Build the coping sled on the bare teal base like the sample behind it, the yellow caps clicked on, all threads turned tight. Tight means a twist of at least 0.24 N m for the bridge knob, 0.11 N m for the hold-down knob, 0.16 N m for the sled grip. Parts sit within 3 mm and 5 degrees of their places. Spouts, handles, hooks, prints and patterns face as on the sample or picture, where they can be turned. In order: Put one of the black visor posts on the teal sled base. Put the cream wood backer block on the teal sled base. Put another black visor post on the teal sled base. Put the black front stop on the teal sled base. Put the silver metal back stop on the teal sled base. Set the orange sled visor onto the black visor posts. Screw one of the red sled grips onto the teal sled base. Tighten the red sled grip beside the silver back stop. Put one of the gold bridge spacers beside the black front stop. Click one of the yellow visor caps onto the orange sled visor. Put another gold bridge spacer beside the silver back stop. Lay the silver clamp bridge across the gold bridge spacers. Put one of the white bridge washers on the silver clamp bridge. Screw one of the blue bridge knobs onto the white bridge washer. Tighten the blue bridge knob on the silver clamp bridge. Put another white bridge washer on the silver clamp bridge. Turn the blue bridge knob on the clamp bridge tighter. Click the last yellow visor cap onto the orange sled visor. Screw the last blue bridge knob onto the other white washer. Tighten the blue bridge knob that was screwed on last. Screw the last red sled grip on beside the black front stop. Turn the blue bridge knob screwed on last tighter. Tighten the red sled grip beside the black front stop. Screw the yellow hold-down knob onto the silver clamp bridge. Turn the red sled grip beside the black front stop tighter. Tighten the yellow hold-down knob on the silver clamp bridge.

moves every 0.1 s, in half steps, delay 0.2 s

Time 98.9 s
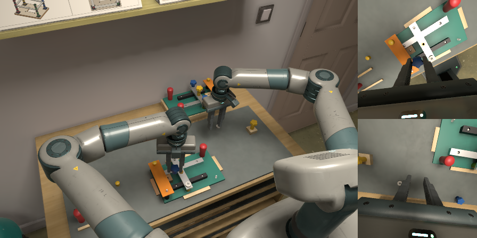C546 R544730461500600499409499459037e625654436 L504723392499600500599501517032e430651357

R528582560 L525524483498478499500
R513564532
R503538511
hold
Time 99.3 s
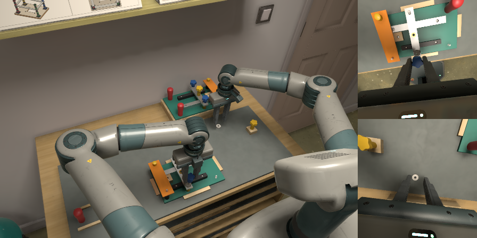C546 R551743476500600499409500459037e625662436 L513727387500600500591500541032e434653360

hold
hold
hold
hold
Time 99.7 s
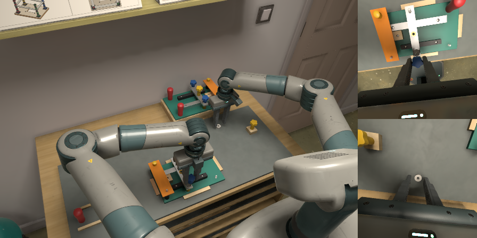C546 R551746477500600500409500459037e625663436 L513727387500600500591500541032e434653360

hold
R496496495 L498500496
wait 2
L497498498
hold
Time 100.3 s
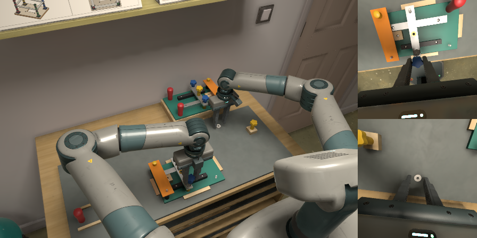C546 R551746477500600500409500459037e624663436 L513727387500600500591500541032e434653360

hold
hold
L496504507
L492510516
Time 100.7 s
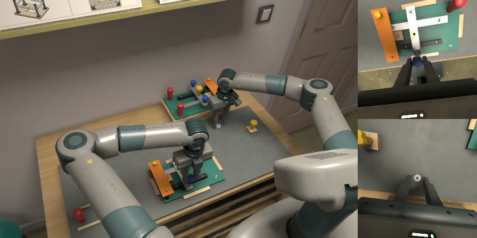C546 R551746477500600500409500459037e624663436 L513727387500600500591500541032e433653360

L492518516
L495524508
L498530503
L498532499
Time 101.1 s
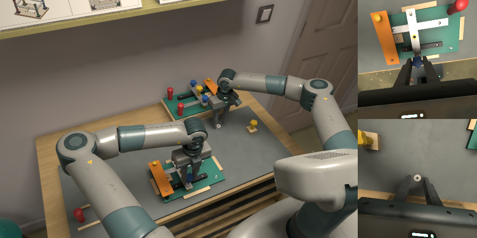C546 R551746477500600500409500459037e624663436 L512730390500600500591501541032e433655360

L499524497
hold
L499508497501500498500
hold
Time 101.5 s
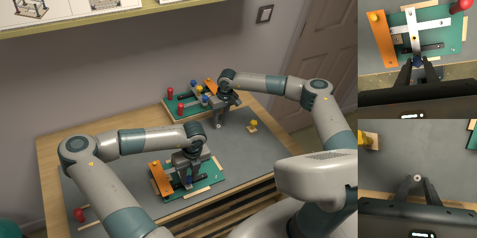C546 R551746477500600500409500459037e624663436 L512734390500600500591500541032e433658360

hold
hold
L498500499500546500500e502496501
L498500499500592500500
L500500500500630500500
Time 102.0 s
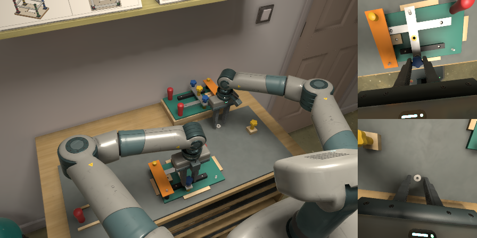C546 R551746477500600500409500459037e624663436 L512734390500600500591500541032e433659360

L500500500500644500500e502490501
L500500500500648500500
L501500498500650500500
L501500498500650500500
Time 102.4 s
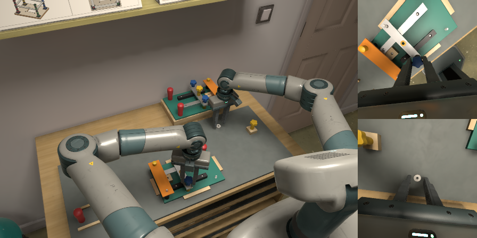C546 R551746477500600500409500459037e624663436 L512734390500600500593500464032e433657360

L501500498500650500500e502496501
L499500497500650500500
L499500497500650500500
L499500497500650500500e498492499
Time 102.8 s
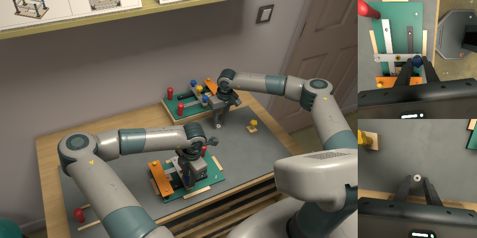C546 R551746477500600500409500459037e624663436 L512734390500600500536500407032e434656360

L499500497500648500500
R499498497 L499500497500648500500
L499500497500650500500
L499500497500650500500
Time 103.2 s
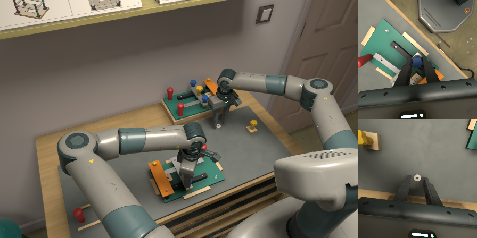C546 R551746477500600500409500459037e624663436 L512735390500600500455500411032e433654360

L499500497500650500500e500492500
L499500497500650500500
L499500497500650500500
L499500497500650500500
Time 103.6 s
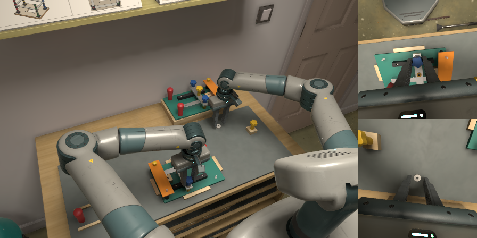C546 R551746477500600500409500459037e624663436 L512735390500600500407500464032e433654360

L499502497500648500500
L499502497500648500500
L499502497500642500500e500494500
L499500497500604500500
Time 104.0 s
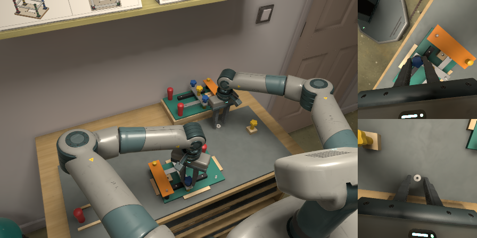C546 R551746477500600500409500459037e624662436 L512735390500600500416500554032e433653360

L499500497500552500510
L499500497500476500508
L499500497500414500500
L499500497500372500500
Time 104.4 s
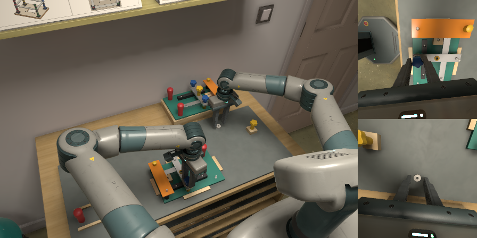C546 R551746477500600500409500459037e624663436 L512735390500600500445500584042e434652360

L501498498500356500500e503506502
L501498498500350500500
L500498500500348500500
L499498497500348500500
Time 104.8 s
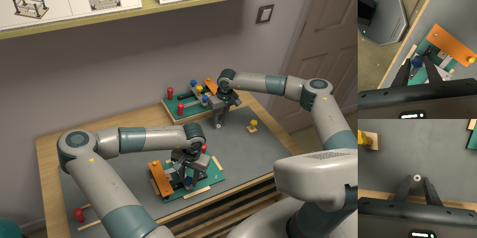C546 R551746477500600500409500459037e624663436 L512735390500600500405500531040e434653360

L499498497500348500500e498508499
L499498497500348500500
L499500497500348500500
L499500497500348500500e498510499
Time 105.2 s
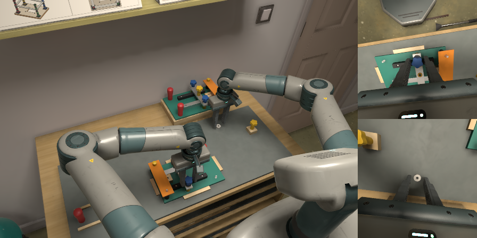C546 R551746477500600500409500459037e624663436 L512735390500600500420500440040e433654360

L499500497500346500500
L501498498500346500500
L501498498500348500500e500506500
L499498497500348500500
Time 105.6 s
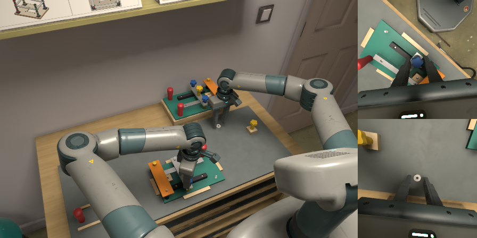C546 R551746477500600500409500459037e624663436 L512735390500600500482500402040e433655360

L499498497500348500500
L499498497500348500500
L499498497500348500500e500508500
L499498497500348500500
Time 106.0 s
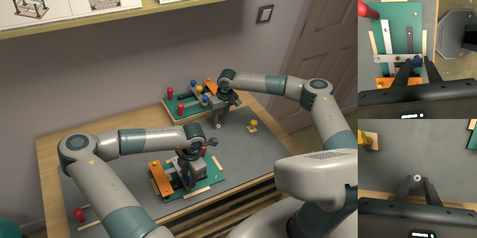C546 R551746477500600500409500459037e624663436 L512735390500600500570500428040e433657360

L501498498502348501500
L501500498500348500500
L501500498500348500500e498512499
L499498497500346500500
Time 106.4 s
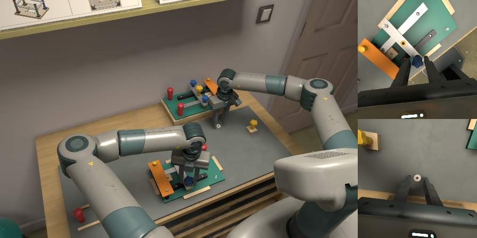C546 R551746477500600500409500459037e624663436 L512735390500600500600500495040e433657360

L499498497500354500500
L499498497500394500500
L499498497500448500486
L499498497500524500500e502494501
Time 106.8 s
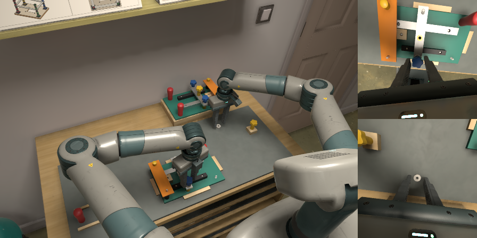C546 R551746477500600500409500459037e624663436 L512735390500600500571500570040e433659360

L501498498500586500500
L499498497502628501500
L499500497502644501500
L499500497500650500493e501488503
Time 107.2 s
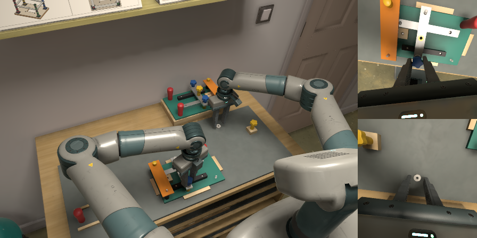C546 R551746477500600500409500459037e624663436 L512735390500600500585500553032e433659360

L499500497500652500504
L499500497500652500500
L499500497500652500500
L499500497500652500500
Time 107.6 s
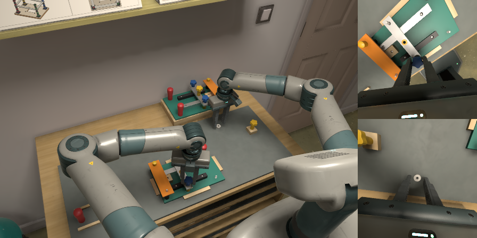C546 R551746477500600500409500459037e624663436 L512735390500600500596500471032e433657360

L499500497500652500500e502496501
L499500497500654500500
L499500497500654500500
L499500497500654500500e502492501
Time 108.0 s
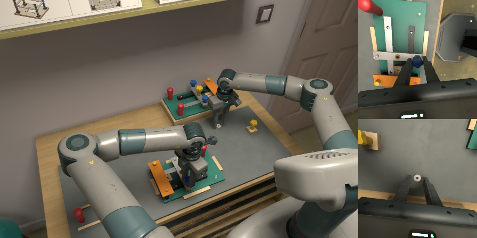C546 R551746477500600500409500459037e624663436 L512735390500600500551500414032e433656360

L499500497500652500500
L499500497500652500500
L499500497500652500500
L499500497500652500500e500494500
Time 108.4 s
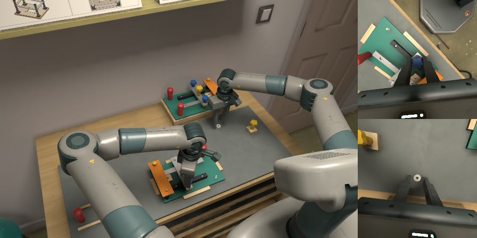C546 R551746477500600500409500459037e624663436 L512735390500600500469500405032e434655360

L499500497500652500500
L499500497500652500500
L499500497500652500500
L499500497500652500500e500492500
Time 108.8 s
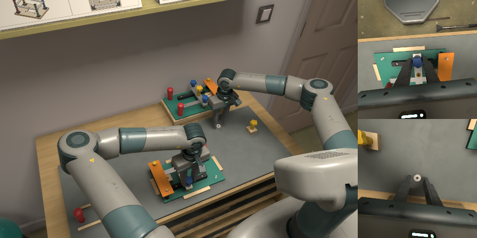C546 R551746477500600500409500459037e624663436 L512735390500600500404500471032e434653360

L499500497500654500500
L499500497500654500500
L499500497500646500500
L499500497500604500500
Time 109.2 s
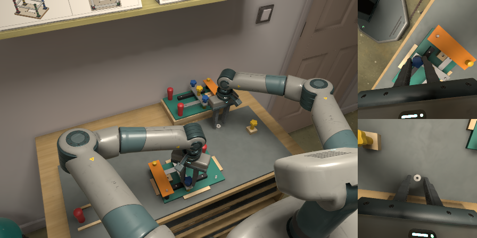C546 R551746477500600500409500459037e624662436 L512735390500600500415500553032e434652360

L499500497500558500500
hold
L499500497500508500500
hold
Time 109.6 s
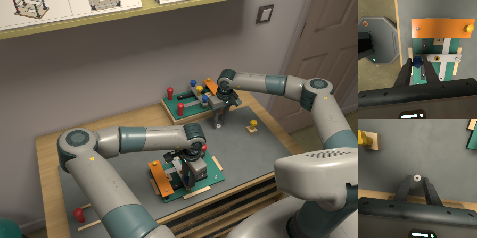C546 R551746477500600500409500459037e624662436 L512735390500600500447500585032e434652360

hold
hold
L499500497500452500510
L499500497500404500508e500502500
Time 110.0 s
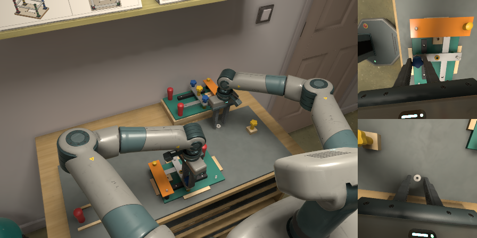C546 R551746477500600500409500459037e624662436 L512735390500600500449500586032e434652360

L499500497500366500500
L500498500500352500500
L501496498500348500500
L501498498500348500500
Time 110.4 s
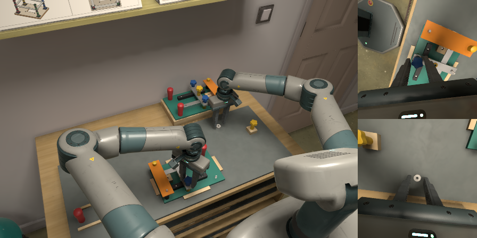C546 R551746477500600500409500459037e624663436 L512735390500600500409500541040e434653360

L499498497500348500500e500504500
L499498497500348500500
L499498497500348500500
L499498497500348500500
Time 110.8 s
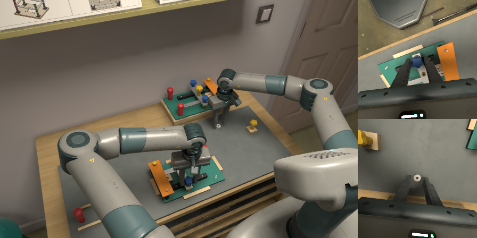C546 R551746477500600500409500459037e624663436 L512735390500600500409500459040e434653360

L499498497500348500500
L499498497500348500500e495510497
L501500498500348500500
L501498498500348500500
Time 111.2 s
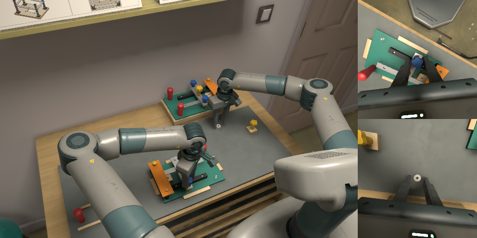C546 R551746477500600500409500459037e624663436 L512735390500600500471500404040e434655360

L501498498502348501500e497510501
L499498497502346501500
L499498497502346501500e496508500
L499500497500348500500
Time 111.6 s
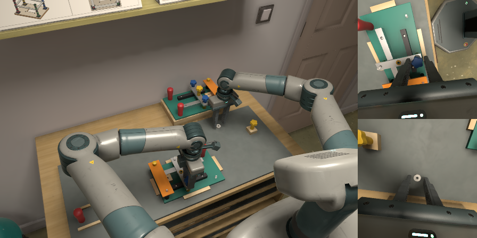C546 R551746477500600500409500459037e624662436 L512735390500600500553500415040e434656360

L499500497500348500500e498506499
L499498497500348500500
L499498497502348501500
L501498498502348501500
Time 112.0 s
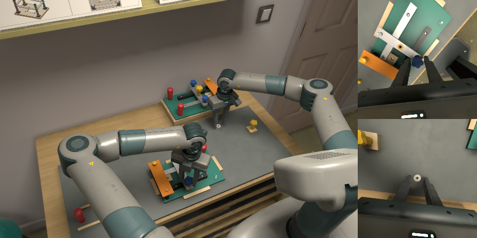C546 R551746477500600500409500459037e624663436 L512735390500600500599500484040e433658360

L501500498500348500500e497510498
L501498498500356500500
L498498499500394500500
L499498497500448500486
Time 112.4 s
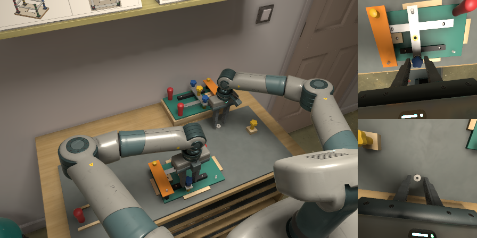C546 R551746477500600500409500459037e624663436 L512735390500600500577500563040e433659360

L499498497500522500500
L499498497500586500500
L499498497500628500500
L499498497500646500500e499488502
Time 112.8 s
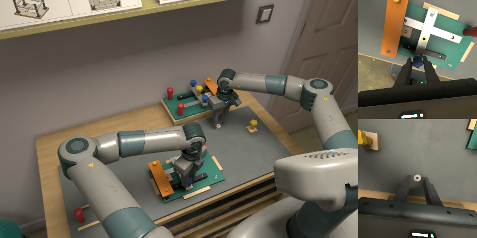C546 R551746477500600500409500459037e624663436 L512735390500600500574500568032e433659360

Re493498500 L499498497500650500493
L499498497500652500504
L499498497501652498500
L499498497501652498500
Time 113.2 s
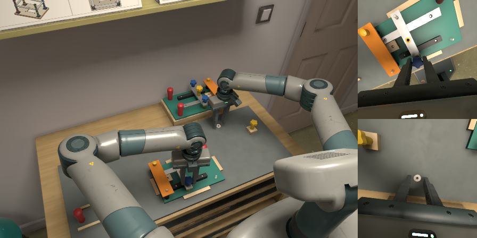C546 R551746477500600500409500459037e624662436 L512735390500600500600500492032e433657360

L499498497500652500500
L499500497500652500500
L499500497500652500500
L499500497500652500500e498490499
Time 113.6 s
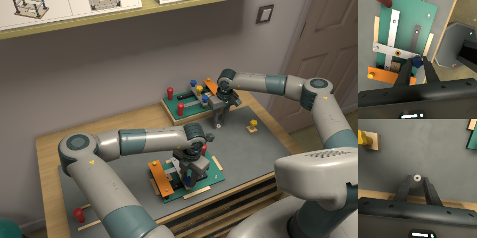C546 R551746477500600500409500459037e624662436 L512735390500600500560500420032e434656360

L499500497500652500500
L499500497500652500500
L499500497500654500500
L499500497500654500500
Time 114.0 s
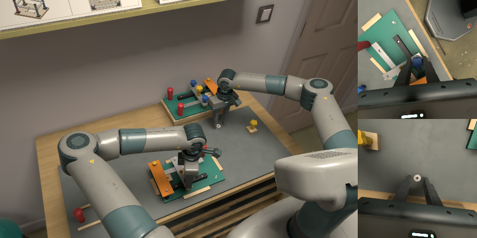C546 R551746477500600500409500459037e624662436 L512735390500600500479500402032e434655360

L499500497500652500500
L499500497500652500500e500490500
L499500497500652500500
L499500497499652502500
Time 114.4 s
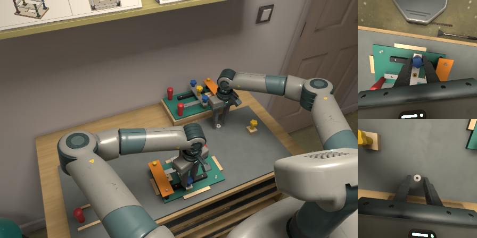C546 R551746477500600500409500459037e624662436 L512735390500600501413500451032e433654360

L499500497499652502500
L499500497499652502500
L499500497500654500500
L499500497500646500500
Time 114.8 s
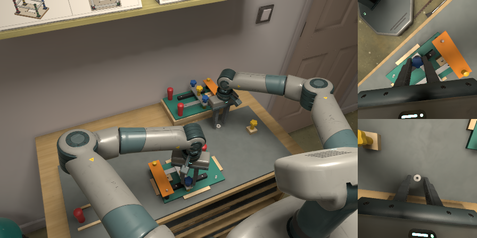C546 R551746477500600500409500459037e624662436 L512735390500600500406500534032e434653360

L499500497500606500500
L499500497500560500500
hold
hold
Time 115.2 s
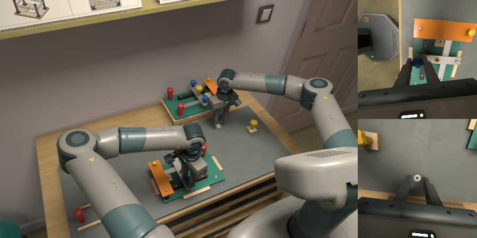C546 R551746477500600500409500459037e624662436 L512735390500600500445500584032e434653360

hold
hold
R501506498 L501500498500452500510e502496501
R501516498 L501500498500404500508
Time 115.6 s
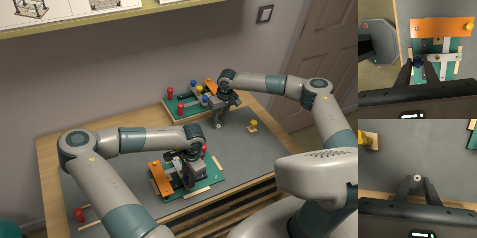C546 R551746477500600500409500459037e624662436 L512735390500600500448500586032e434653360

R501522498 L500498500500368500500
R499520497 L498496499500354500500
R499516497 L499498497500350500500
R499512497 L499498497500348500500e500506500
